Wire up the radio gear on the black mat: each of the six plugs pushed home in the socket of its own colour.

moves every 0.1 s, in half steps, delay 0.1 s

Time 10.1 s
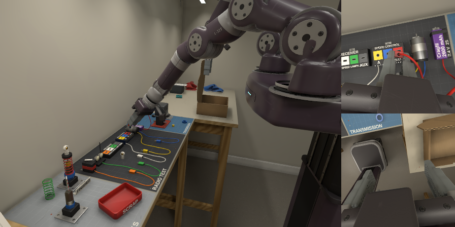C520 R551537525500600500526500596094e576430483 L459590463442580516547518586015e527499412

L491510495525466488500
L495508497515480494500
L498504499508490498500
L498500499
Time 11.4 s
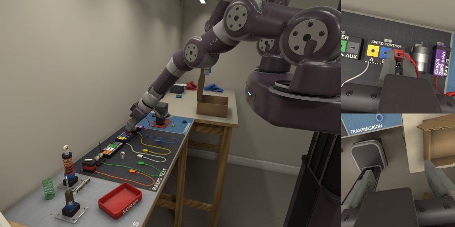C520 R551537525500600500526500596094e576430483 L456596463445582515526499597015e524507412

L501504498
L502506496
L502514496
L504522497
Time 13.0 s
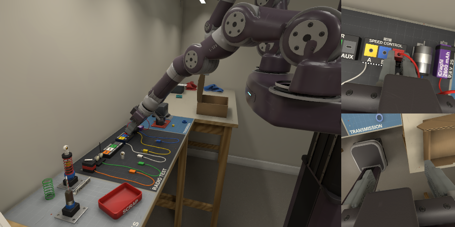C520 R551537525500600500527500596094e576430483 L456599464444582515526500597015e524511412

L504496497
hold
hold
hold
L504496497500500500510
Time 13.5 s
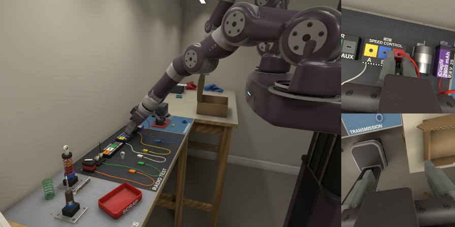C520 R551537525500600500526500596094e576430483 L456599464445582515526500597015e524511412

L505496496500500500503
L505494496
L505492496
L509488496
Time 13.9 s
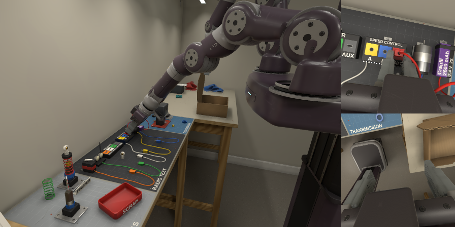C520 R551537525500600500526500596094e576430483 L457599463445582515525500597018e525509412

L515480494
L521470491500502500500
L528462490497504501500
L534458489492510502500
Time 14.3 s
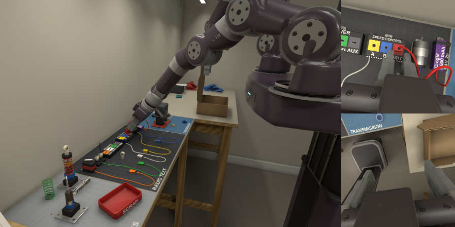C520 R551537525500600500526500596094e576430483 L461593462444582515527500596018e527502411

L534456489483524507500
L535456490470540513500
L538458489458556518500
L542462489449566522500
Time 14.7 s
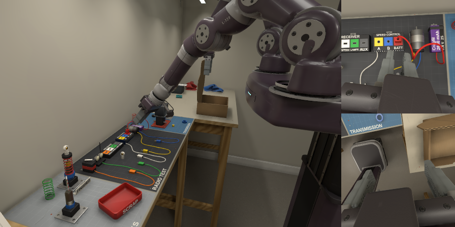C520 R551537525500600500526500596094e576430483 L467584461442580515547518586018e531493410

L545468488444570524500
L548474487441572525532
L551482487440570526500
L551494487438568525500
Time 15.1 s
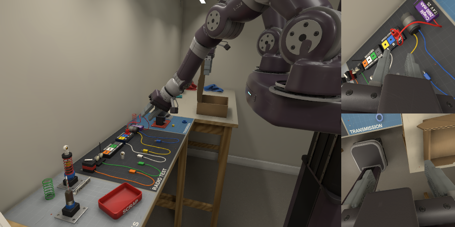C520 R551537525500600500526500596094e576430483 L477578459435575515574557535045e538484409

Re499502502 L549504490436566524500e526488519
L543512492435566523500
L538520493434564525500
L532524492434562525500
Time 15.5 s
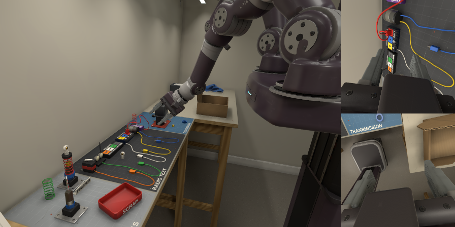C520 R551537525500600500526500596094e576430483 L487580457429569515562571466050e544482412

L522522494432560524500
L516522495429558525500
L512520495429558525500
L507516495433552523500
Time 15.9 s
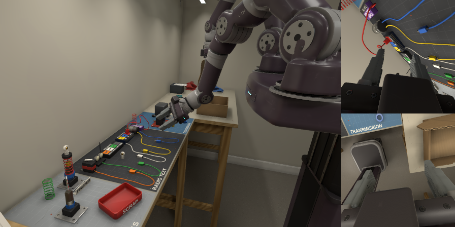C520 R551537525500600500526500596094e576430483 L492585456423562514521545413050e548487417

L504514497439544519500
L504510497454534513500
L502504496470522509500
L502502496484512505500
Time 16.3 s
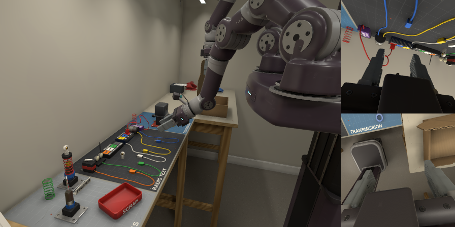C520 R551537525500600500526500596094e576430483 L492588456420558513488506401050e549491420

L501500498
hold
hold
hold
L500510496501500503467
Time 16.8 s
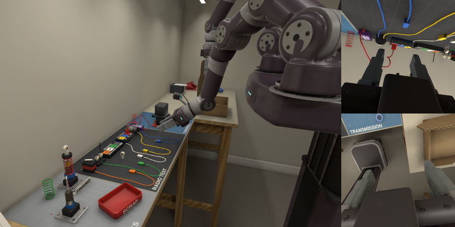C520 R551537525500600500526500596094e576430483 L492588456419557513485501401050e549492421

L498524495
L498534495
L499538493
L499538493
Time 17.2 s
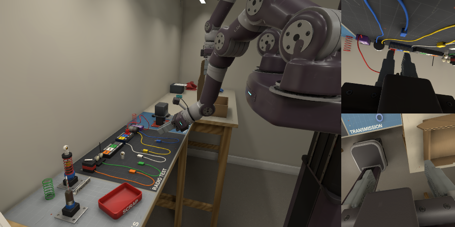C520 R551537525500600500526500596094e576430483 L492596455418556513485501401017e548499421

L500536496
L502530496
L501522498
L501516498500502500500
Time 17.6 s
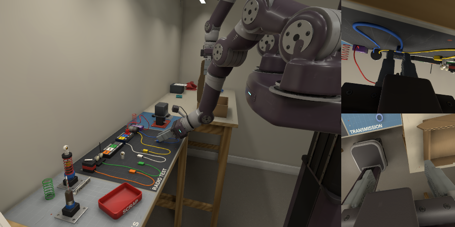C520 R551537525500600500526500596094e576430483 L491602455418556513485501401017e548505421

L501512498
hold
hold
hold
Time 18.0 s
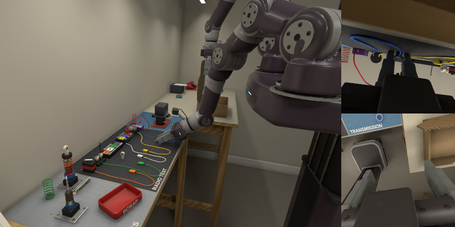C520 R551537525500600500526500596094e576430483 L491604455418556514484501401017e548508421

L502502496500500500483
hold
L503502499
hold
hold
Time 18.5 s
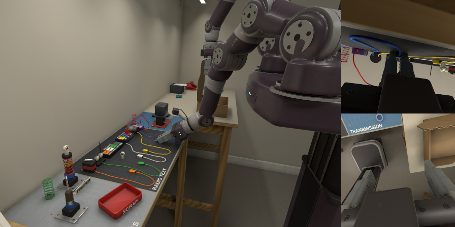C520 R551537525500600500526500596094e576430483 L491604454418555513485501401010e548508421

L502496501
L500488500
L496474498
L495466497501498498500
L490460497508494498500
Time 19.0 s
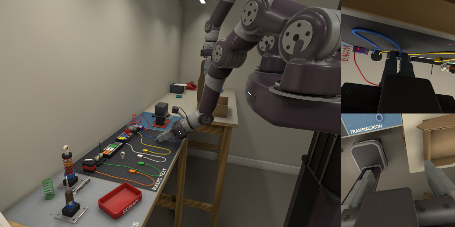C520 R551537525500600500527500596094e576430483 L491602455418556514484501401010e548505421

L483458498516490495500
L476462498530480491500
L471468498544468486500
L469472499556456481500
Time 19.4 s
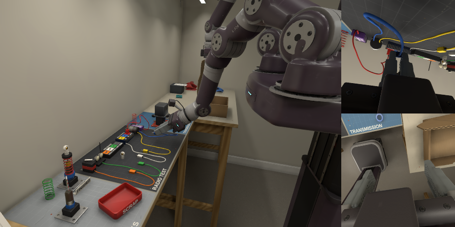C520 R551537525500600500526500596094e576430483 L487593455420558514493515401010e545497419

L466476500564450478500
L465480497567446477500
L462482498567444477500
L460488498567442477500
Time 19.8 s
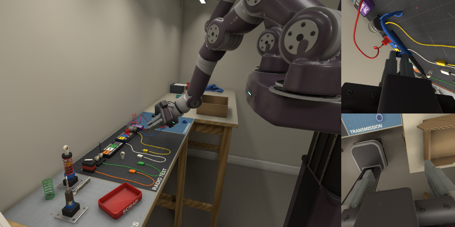C520 R551537525500600500526500596094e576430483 L479588455425565514538559429010e539492413

L460494498565440477500
L459494500563440477500
L459498500563438477500
L462502499561438476500
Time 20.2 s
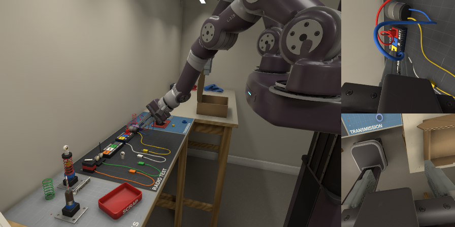C520 R551537525500600500526500596094e576430483 L470587456430570515567571480010e535492411

L463504500561436476500
L466508500558434477500
L469510499555434478500
L475512500554434477500
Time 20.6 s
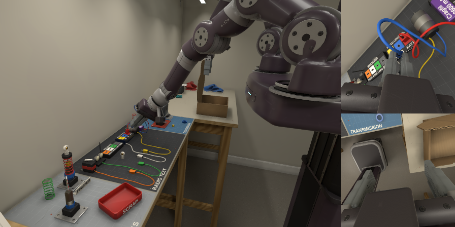C520 R551537525500600500526500596094e576430483 L462589456436576514572552546010e530496409

L479512500551434478500
L484512500545442481500
L487512499538452484500
L492510498526466489500
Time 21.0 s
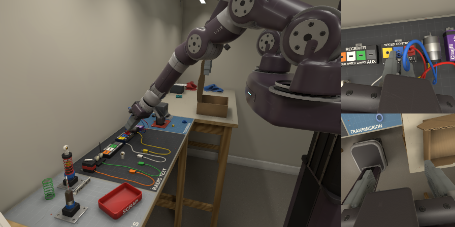C520 R551537525500600500526500596094e576430483 L456592457443581515539511591010e524502408

L496508500515478493500
L498506499
L499502497
hold
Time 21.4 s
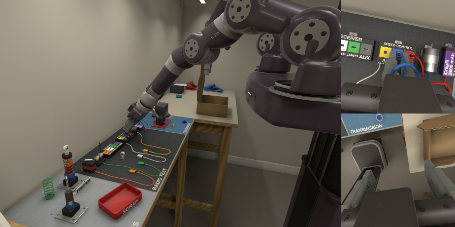C520 R551537525500600500526500596094e576430483 L455595457445582515526500597010e523503408

hold
L501502498502500501500
L498506499
L499508497
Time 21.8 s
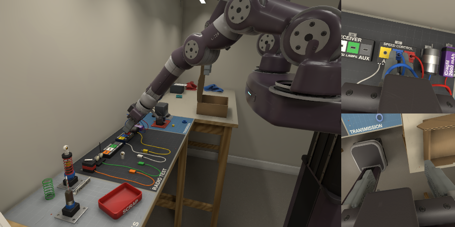C520 R551537525500600500526500596094e576430483 L455595457445582515526499597010e523504408

L502506496
L501504498
L501504498
L502504496
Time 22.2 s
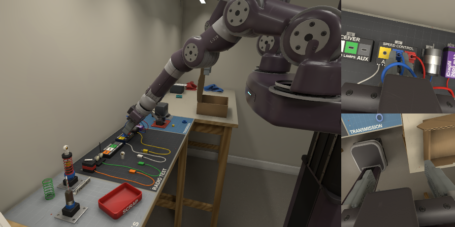C520 R551537525500600500526500596094e576430483 L455597457445582515526499597010e523506408

L502506496
L502510496
L502514496
L503520495
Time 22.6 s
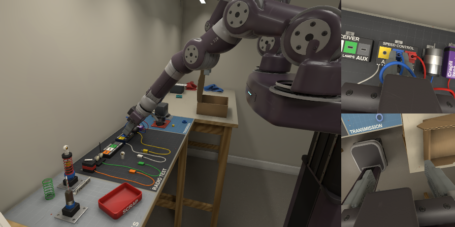C520 R551537525500600500526500596094e576430483 L455598457444582515526499597010e523507408

L504526493
L504528493
L507532492
L507534492
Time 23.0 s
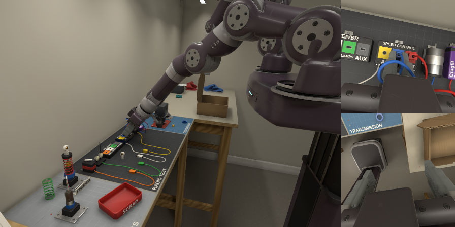C520 R552537524499600500526500596094e576430483 L454599457442580516526499597010e524511407

L507532492
L506522494
L503512495498500492506
L503504495
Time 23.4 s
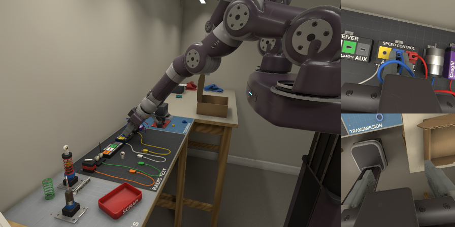C520 R551537525500600500526500596094e576430483 L454599457443581516526499597010e524510407

L503498495
L502496496
hold
hold
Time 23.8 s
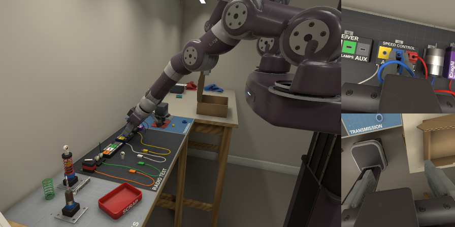C520 R551537525500600500526500596094e576430483 L454599457445582516526499597010e523508408

hold
hold
hold
L502496496499500502510
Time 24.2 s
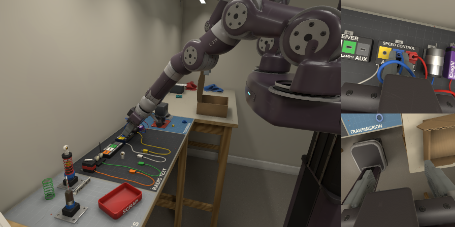C520 R551537525500600500526500596094e576430483 L454599457445582515526499597010e523508408

L502496496499500502503
hold
L505494498
L509490496
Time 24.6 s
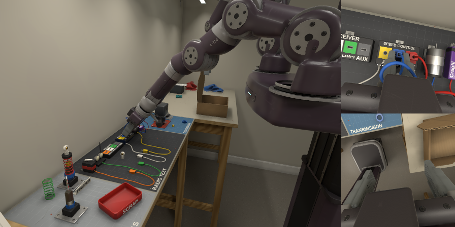C520 R551537525500600500526500596094e576430483 L455599457444582515526500597013e524508408

L515482494
L518474492
L524466490500502500500
Re500502500 L529460489497506501500e513448498
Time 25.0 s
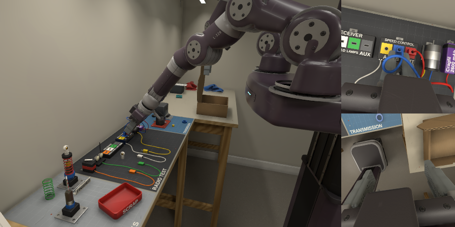C520 R551537525500600500526500596094e576430483 L458594456444582516526500596013e526502407

Re501502498 L533456486488518505500e518444496
L534456484476534510500
L535456483464550517500
L537460479454564522500
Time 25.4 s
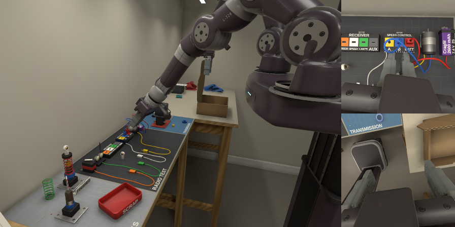C520 R551537525500600500526500596094e576430483 L464585454443580516544513589013e529493405

L537464475445572525500
L536470467443574526537
L536480463440574526500
L536490460439574528500
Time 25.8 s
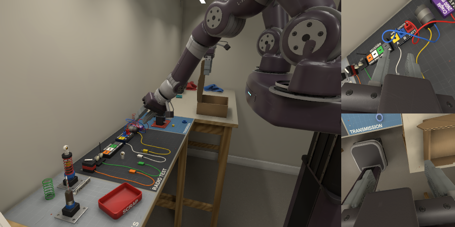C520 R551537525500600500526500596094e576430483 L472578448437575518574552542046e536484401

L531500456436572529500
L528510456436568529500
Re502500501 L523518462436566529500e504502502
L517522468434566530500e496506511
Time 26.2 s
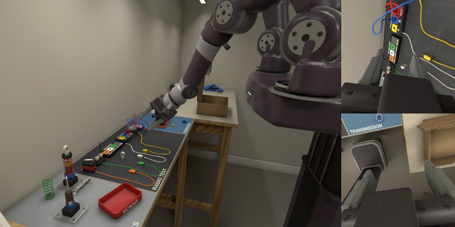C520 R551537525500600500526500596094e576430483 L478579439430569519563572471050e542481396

Re498500504 L512522474434564530500e492512514
L509522480434562530500e496520511
L507522483431562531500e498526508
Re499498502 L505518487431558531500
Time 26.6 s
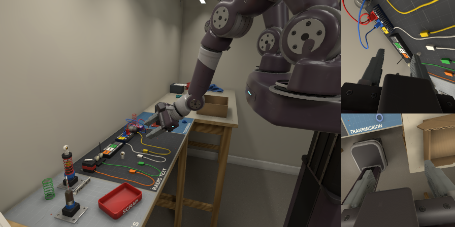C520 R551537525500600500526500596094e576430483 L480584434425563521519551416050e540484399

L503514490437550527500
L501512494446542523500
L502508496464530517500
L501502498479516509500
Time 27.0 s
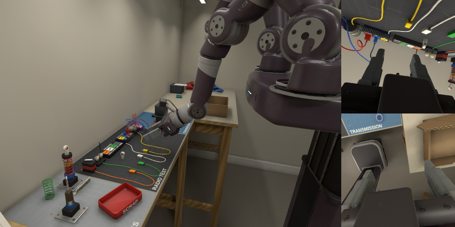C520 R551537525500600500526500596094e576430483 L481588433421557522479508403050e539489402

L502500496491508504500
hold
L501498498500500500500
hold
